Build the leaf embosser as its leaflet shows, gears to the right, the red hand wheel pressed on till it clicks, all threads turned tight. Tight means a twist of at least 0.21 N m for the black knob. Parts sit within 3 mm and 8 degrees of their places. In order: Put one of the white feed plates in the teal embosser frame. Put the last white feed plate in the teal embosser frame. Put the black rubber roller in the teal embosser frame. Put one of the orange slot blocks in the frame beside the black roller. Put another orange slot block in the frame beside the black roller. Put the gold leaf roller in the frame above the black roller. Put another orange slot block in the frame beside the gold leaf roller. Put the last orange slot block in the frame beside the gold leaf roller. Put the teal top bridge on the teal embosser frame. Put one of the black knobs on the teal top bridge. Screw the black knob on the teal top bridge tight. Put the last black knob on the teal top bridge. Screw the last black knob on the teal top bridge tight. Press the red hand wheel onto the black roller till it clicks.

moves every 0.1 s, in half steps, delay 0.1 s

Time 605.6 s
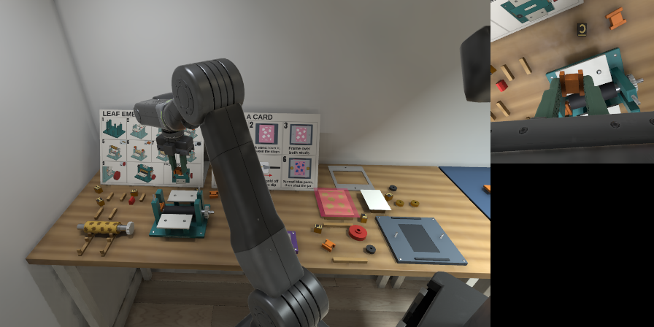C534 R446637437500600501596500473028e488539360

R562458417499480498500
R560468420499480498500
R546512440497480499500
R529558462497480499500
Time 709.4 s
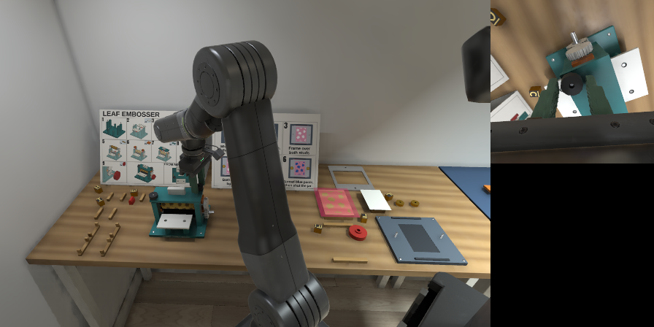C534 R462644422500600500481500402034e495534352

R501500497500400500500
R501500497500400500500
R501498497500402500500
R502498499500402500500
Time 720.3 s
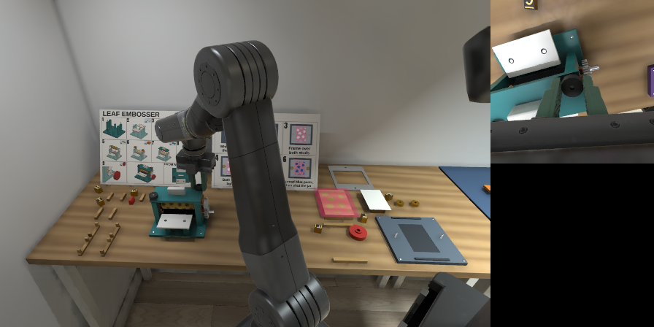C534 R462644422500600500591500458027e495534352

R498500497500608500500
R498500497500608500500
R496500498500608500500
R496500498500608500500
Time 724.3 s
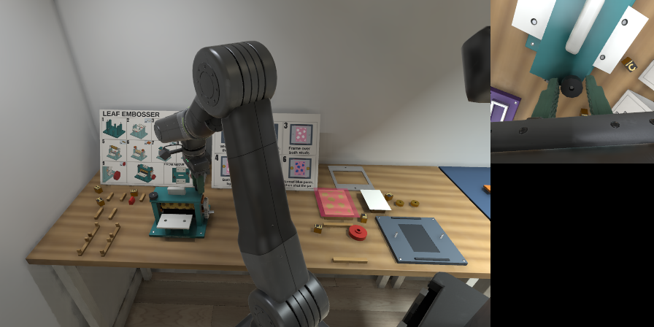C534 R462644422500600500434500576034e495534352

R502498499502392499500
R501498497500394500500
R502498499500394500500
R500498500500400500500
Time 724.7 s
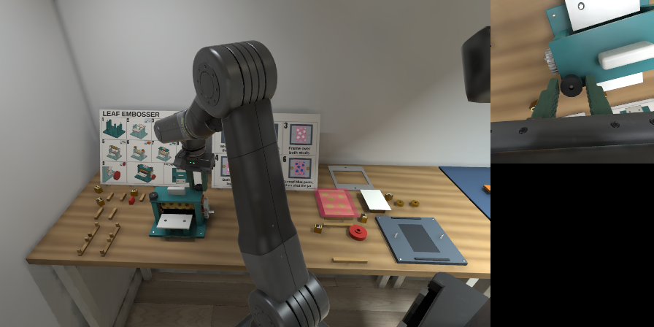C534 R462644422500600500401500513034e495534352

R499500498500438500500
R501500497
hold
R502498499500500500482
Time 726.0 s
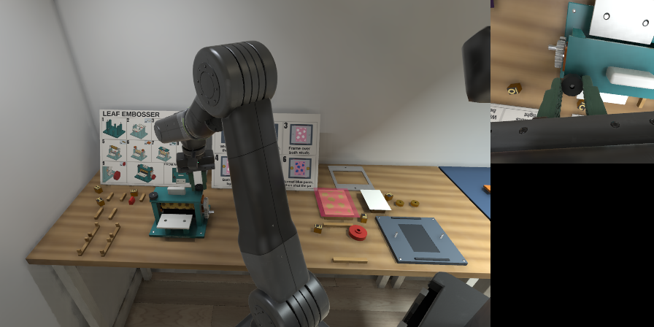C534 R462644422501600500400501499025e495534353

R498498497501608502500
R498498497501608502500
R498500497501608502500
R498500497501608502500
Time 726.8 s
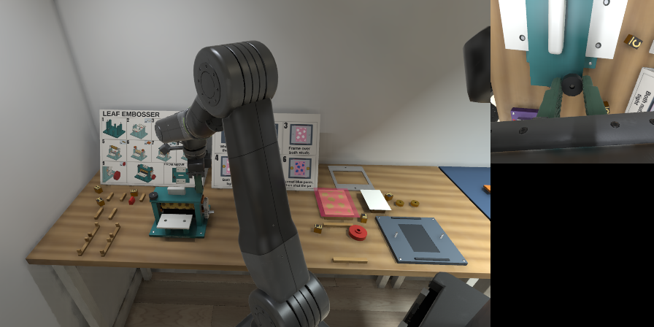C534 R462644422500600500506500600025e495534353

R497500499502610499500
R497500499502610499500
R497500499500608500500
R497500499501608502500
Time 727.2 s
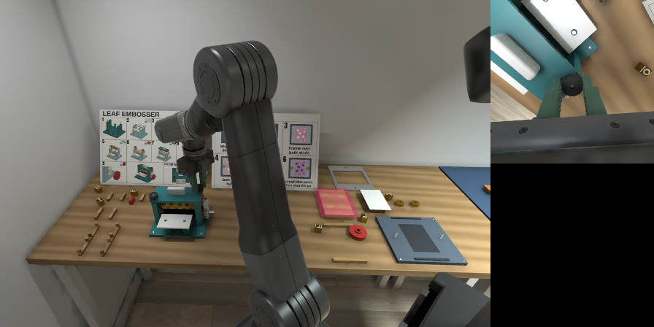C534 R462644422500600500578500563025e495534353

R497500499502608499500
R497500499502608499500
R497500499500608500500
R498500501500608500500
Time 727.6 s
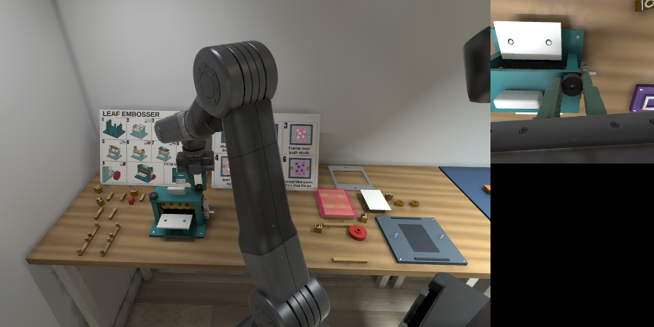C534 R462644422500600500599500486025e495534353

R498500501500608500500
R500500500502608499500
R500500500502608499500
R500500500500608500500
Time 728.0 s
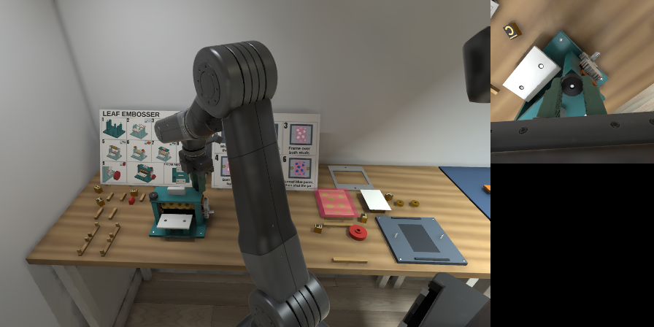C534 R462644422500600500557500418025e495534353

R500500500500608500500
R499500498500608500500
R499500498500608500500
R499500498500608500500
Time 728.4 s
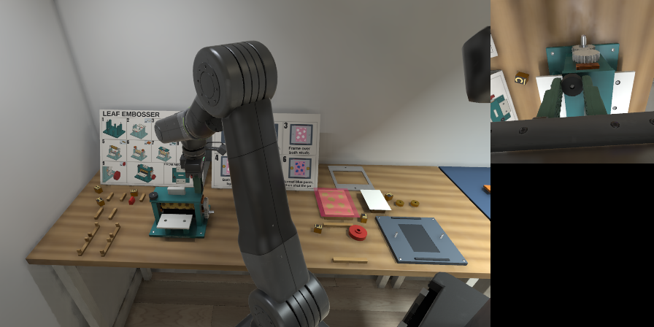C534 R462644422500600500478500402025e495534353

R499500498500600500500
R499500498500562500500
hold
hold
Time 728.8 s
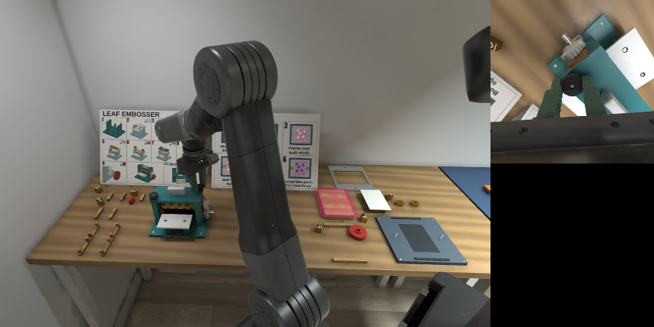C534 R462645422500600500435500424025e495534353

hold
R499500498500500500510
R499500498500500500509
hold
R501498497
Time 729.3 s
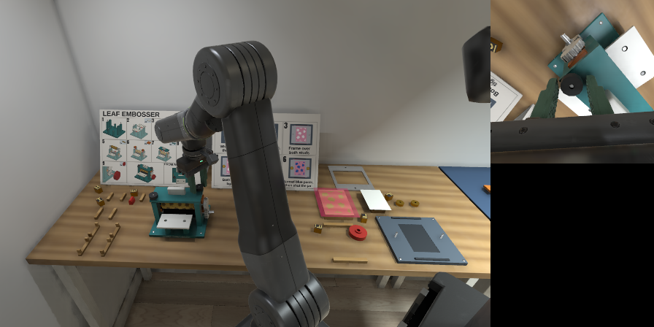C534 R462645422500600500435500424035e495534353

R502498499502476499500
R502498499502434499500
R501498497500406500500
R501498497500398500500
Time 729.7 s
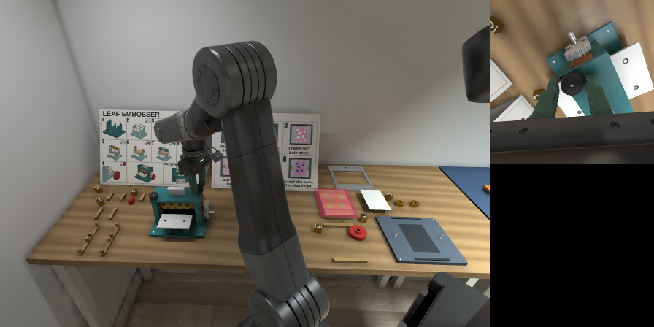C534 R462644422500600500473500404034e495534352

R502500499500398500500
R502500499500398500500
R501498497500398500500
R501498497500398500500
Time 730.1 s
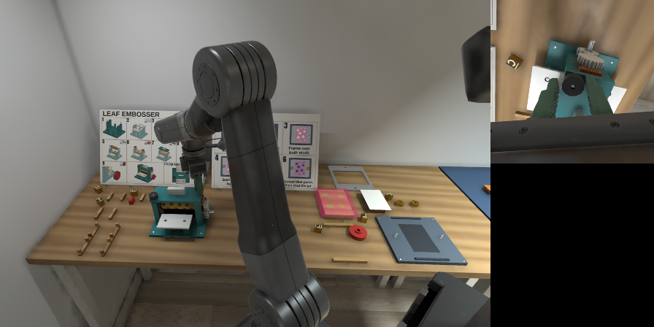C534 R462645422500600500540500408034e495534353

R501498497500396500500
R502498499500396500500
R502498499500398500500
R502500499500398500500
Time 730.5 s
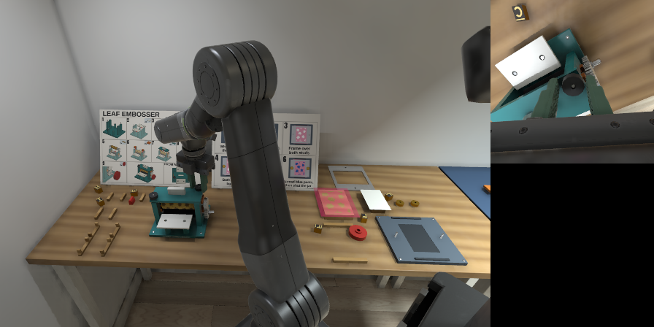C534 R462644422500600500596500473034e495534352

R501500497500398500500
R501498497500398500500
R502498499500398500500
R502498499500398500500
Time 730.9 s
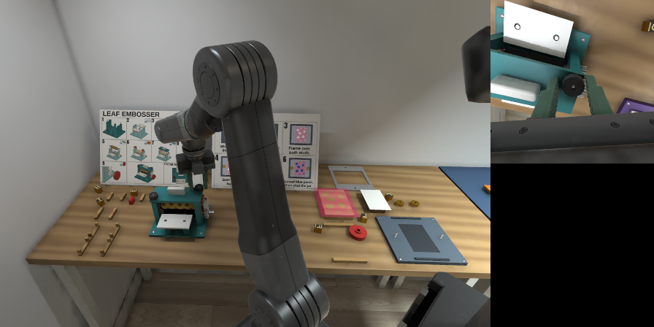C534 R462644422500600500587500549034e495534352

R502500499500398500500
R499500498500398500500
R499498498502398499500
R502498499502398499500
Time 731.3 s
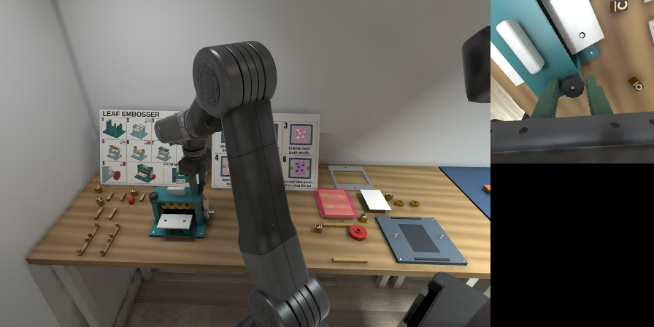C534 R462645422500600500527500596034e495534353

R502498499500398500500
R501500497500398500500
R501500497500396500500
R502498499500396500500
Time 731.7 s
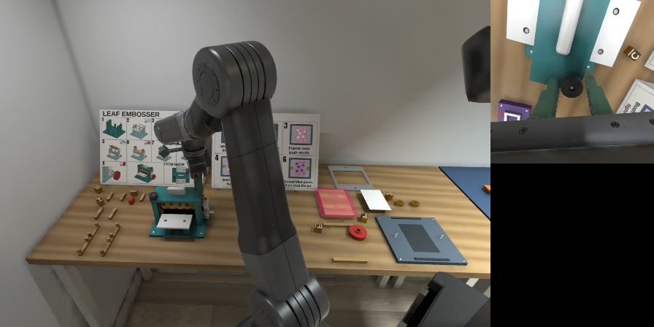C534 R462645422500600500450500587034e495534353

R502498499500398500500
R501498497500398500500
R501498497500398500500
R502498499501398502500
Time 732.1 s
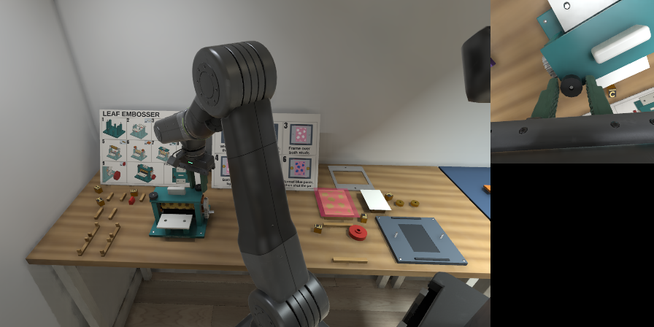C534 R462644422500600500403500526034e495534353

R502498499501422502500
R501498497500464500500
hold
R500500500
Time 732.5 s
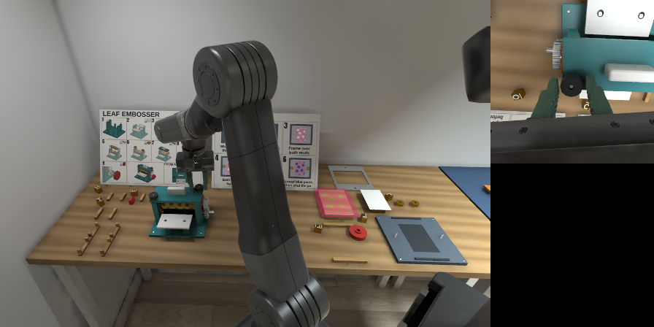C534 R462644422500600500400500491034e495534352

R502500499500500500481
hold
hold
hold
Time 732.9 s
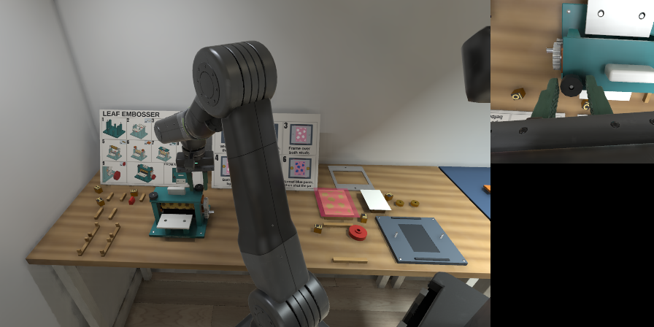C534 R462645422500600500400500490034e495534353

hold
hold
R499498498500522500500
R499498498501564502500
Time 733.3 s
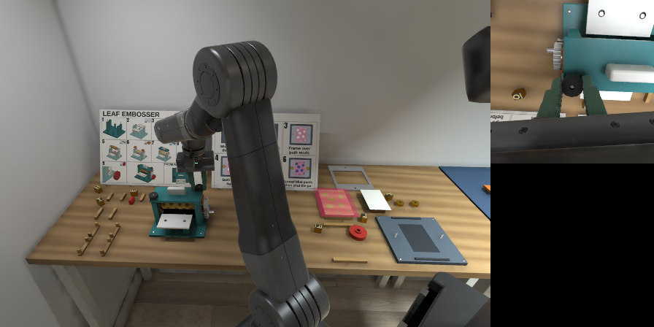C534 R462645422500600500400500493025e495534353

R499498498501592502500
R499498498500600500500
R499498498500602500500
R499498498500602500500
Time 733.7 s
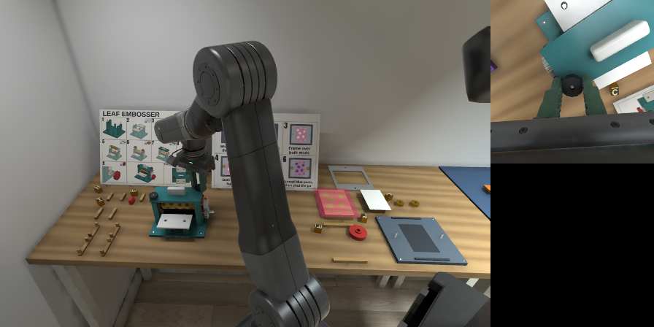C534 R462645422500600500424500565025e495534353

R499498498500600500500
R499498498500600500500
R499498498500602500500
R499498498500602500500
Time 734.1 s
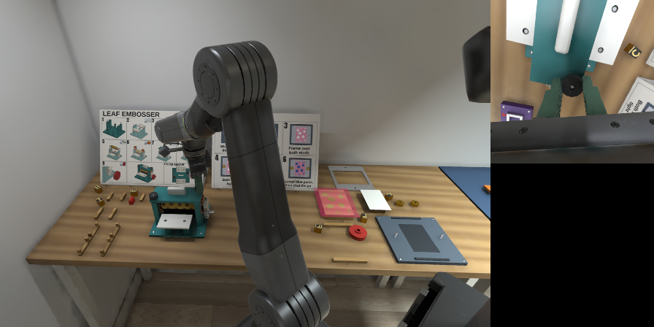C534 R462645422500600500491500600025e495534353

R499498498500600500500
R499498498500600500500
R499498498500602500500
R499498498500602500500
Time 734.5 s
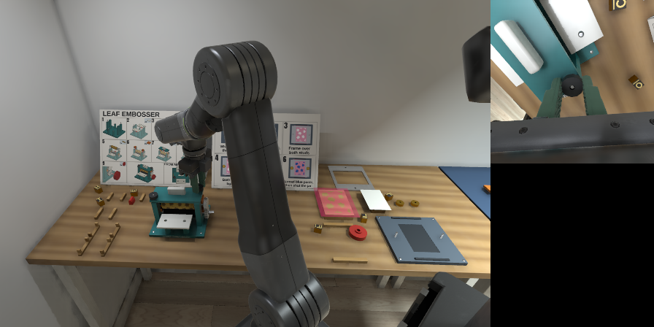C534 R462645422500600500555500583025e495534353

R499498498500602500500
R499498498500602500500
R499498498500600500500
R499498498500600500500
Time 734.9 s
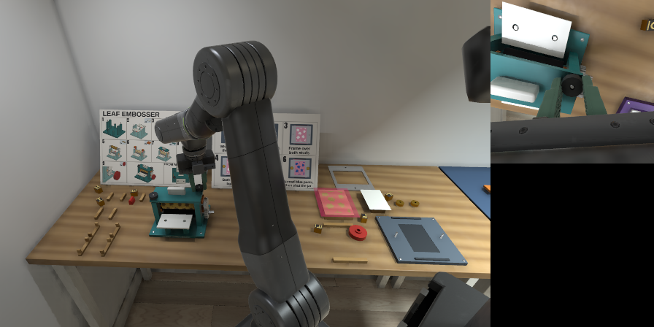C534 R462645422500600500599500511025e495534353

R499498498500602500500
R499498498500602500500
R499498498500600500500
R499498498500600500500
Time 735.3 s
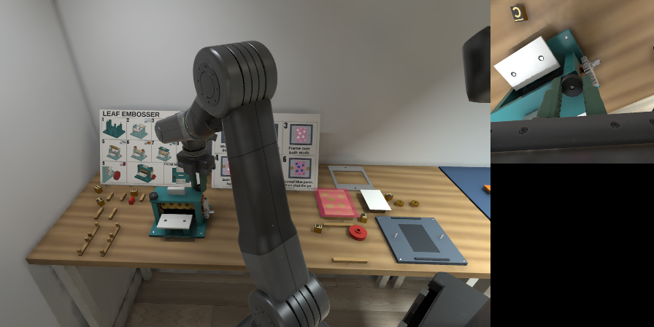C534 R462645422500600500579500439025e495534353

R499498498500602500500
R499498498500602500500
R499498498500602500500
R499498498500602500500
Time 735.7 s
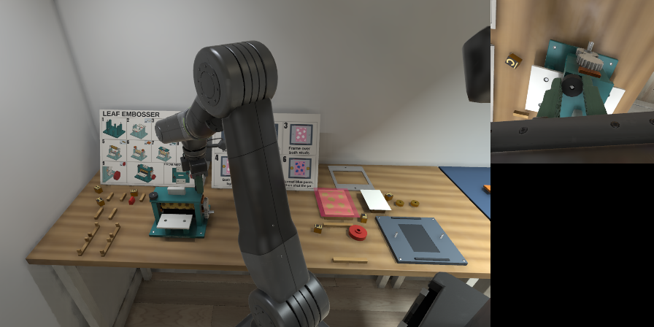C534 R462645422500600500514500401025e495534353

R499498498500578500500
R499498498500538500500
hold
R499498498500504500500
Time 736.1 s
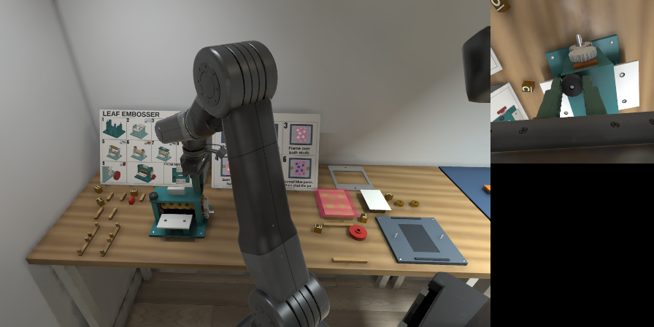C534 R462645422500600500479500402025e495534353

hold
hold
R499498498500502500510
hold
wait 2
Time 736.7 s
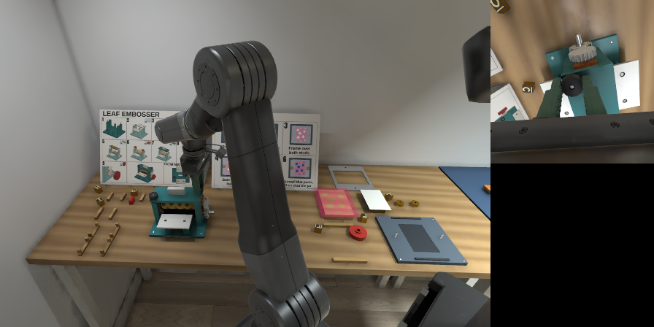C534 R462645422500600500478500402031e495534353

hold
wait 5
R503500498
hold
hold
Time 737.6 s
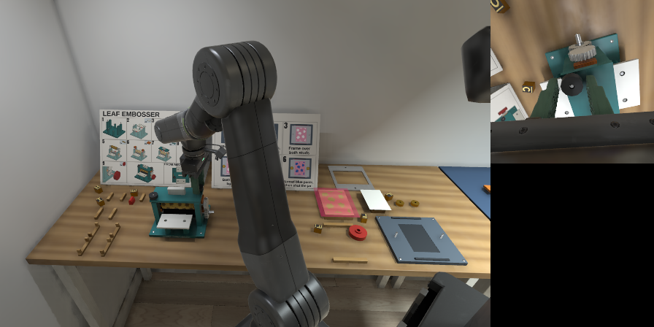C534 R462645422500600500478500402035e495534353

hold
R505466497
R514438496502502503500
R545448490503506510500
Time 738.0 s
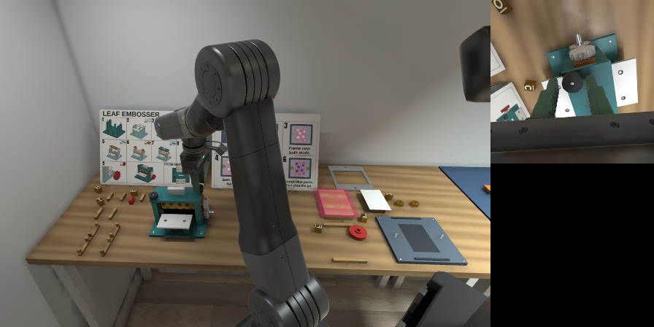C534 R463640422499600500478500402035e496534351

R577478485504508514532
R592500483503508517500
R595512481505508516500
R597518480505508516500
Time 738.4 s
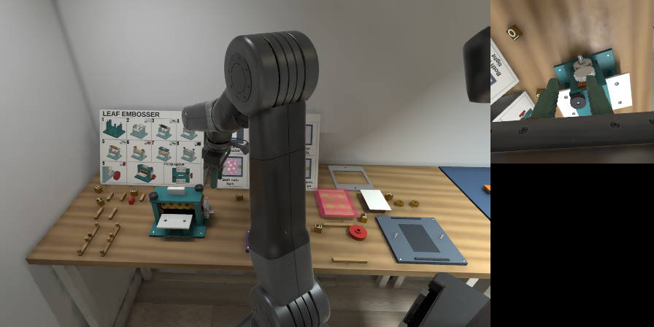C534 R482637418487599504471500404045e510529340

R598518481505508516500
R598518481506508515500
R597518480505508513500
R597518480505510513500
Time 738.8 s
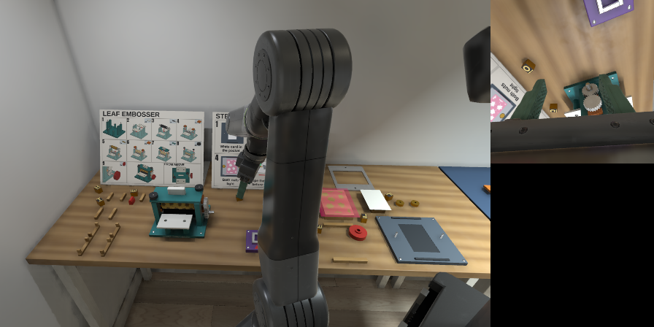C534 R504641414475596509466500406067e517527335

R597518482506510515500
R597518482506508515500
R597518482505508513500
R598518484505508513500
